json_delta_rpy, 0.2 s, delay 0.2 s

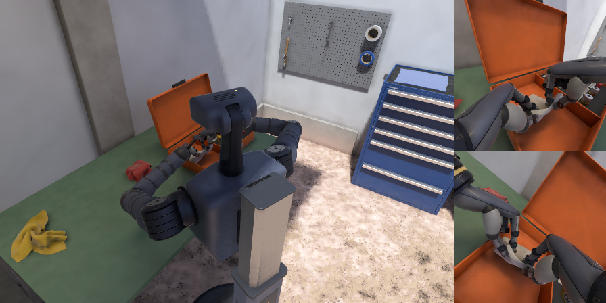R 615 -256 894, 5 10 -99, 90 42 9, 2, tips 15 33 126, 24 49 125, 7 51 125, -10 42 56, -22 42 51. L 605 -197 884, 6 -68 -73, -100 1 -9, 1, tips 15 -34 126, 25 -50 126, 7 -50 126, -11 -43 56, -22 -42 51. Base. Camera -513 429 1803, 66 -48 -58, -59 -81 1

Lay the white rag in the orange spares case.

{"right": {"position": {"x": -0.4, "y": -0.4, "z": -0.5}, "grip": 0.00}, "left": {"position": {"x": -0.1, "y": -0.7, "z": 0.1}, "grip": 0.00}}
